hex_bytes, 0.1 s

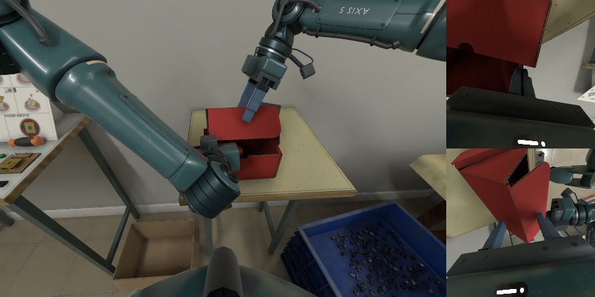R 51 213 380, -39 89 -23, 8 -21 -97, 65. L -35 285 341, -10 38 92, -99 2 -12, 2. Base. Head 0 41. Camera 401, 0 66 75, 100 0 0

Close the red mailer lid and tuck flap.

8027FD805800800800695800800800800800800DF8800800800800800
